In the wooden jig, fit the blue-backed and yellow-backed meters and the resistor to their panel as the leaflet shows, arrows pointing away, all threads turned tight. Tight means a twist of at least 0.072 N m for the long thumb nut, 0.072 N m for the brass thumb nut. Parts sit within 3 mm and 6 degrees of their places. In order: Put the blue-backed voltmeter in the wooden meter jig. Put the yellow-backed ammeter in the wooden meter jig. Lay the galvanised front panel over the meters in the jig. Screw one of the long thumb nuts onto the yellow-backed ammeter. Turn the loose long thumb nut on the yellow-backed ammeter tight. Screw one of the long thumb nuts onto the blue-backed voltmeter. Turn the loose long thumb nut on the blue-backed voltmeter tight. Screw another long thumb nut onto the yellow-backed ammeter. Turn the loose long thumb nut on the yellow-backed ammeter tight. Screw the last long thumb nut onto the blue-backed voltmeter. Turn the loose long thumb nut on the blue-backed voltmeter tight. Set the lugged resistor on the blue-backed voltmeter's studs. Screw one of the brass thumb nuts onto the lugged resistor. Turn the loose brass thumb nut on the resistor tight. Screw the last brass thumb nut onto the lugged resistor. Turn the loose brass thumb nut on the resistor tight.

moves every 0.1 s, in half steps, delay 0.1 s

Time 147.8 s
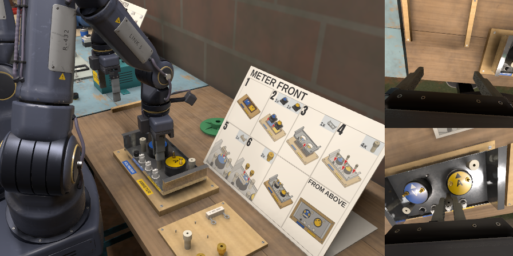C530 R478637448500600500530500405016e443516415 L436619510500600500553500415110e375513493

R499500497500614500500e451516536
R499500497500614500500
R499500497498614499500
R499500497498616499500
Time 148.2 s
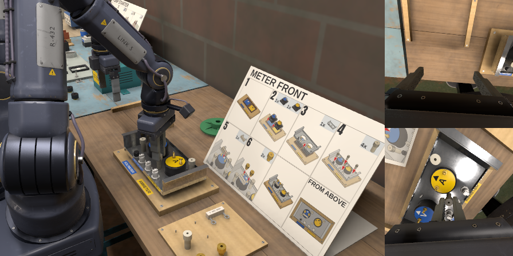C530 R478637448500600500451500413016e433519422 L436619510500600500553500415110e375513493

R499500497500616500500
R498500499500614500500
R498500499498606499510e451538539
R499500497498556499509
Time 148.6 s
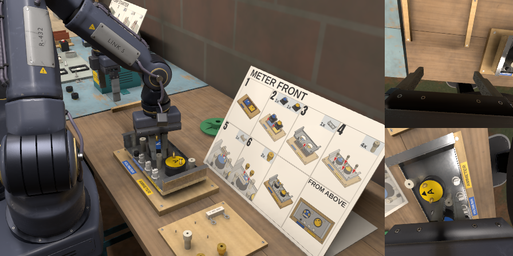C530 R478637448500600500403500477016e423525429 L436619510500600500553500415110e375513493

R499500497500502500500
R499500497500444500500
R499500497500406500500
R499498497500388500500
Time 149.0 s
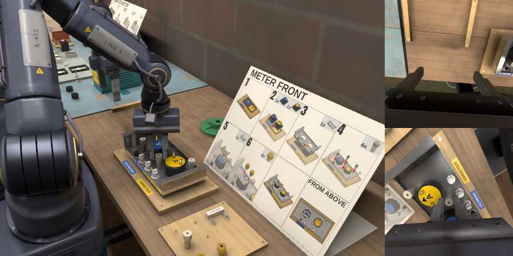C530 R478637448500600500402500478025e424525429 L436619510500600500553500415110e375513493

R499498497500386500500
R499498497500386500500e543476469
R499498497500388500500
R499498497499388502500
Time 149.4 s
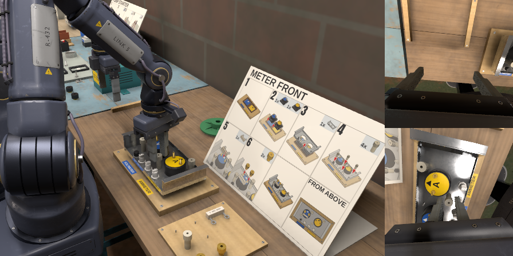C530 R478637448500600500440500420025e431520423 L436619510500600500553500415110e375513493

R498500499499388502500
R500500500502388501500
R499498497502388501500
R499498497500390500500
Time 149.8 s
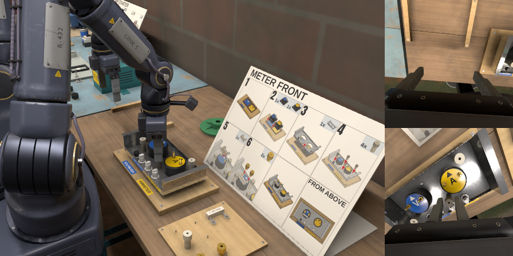C530 R478637448500600500517500402025e441517417 L436619510500600500553500415110e375513493

R498498499500390500500
R498498499500390500500e536498476
R499498497500388500500
R499500497500388500500
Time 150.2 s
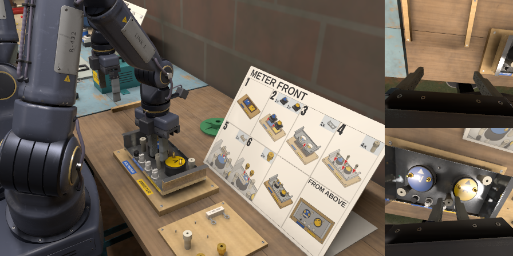C530 R478637448500600500582500443025e450515410 L436619510500600500553500415110e375513493

R499500497499390502500
R499500497499388502500
R498498499500388500500
R498498499502388501500e530504482
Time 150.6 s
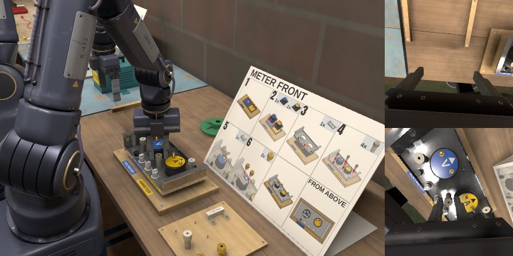C530 R478637448500600499598500520025e458516405 L436619510500600500553500415110e375513493

R498498499502390501500
R501500498500390500500
R499500497500388500500
R498498499500386500500
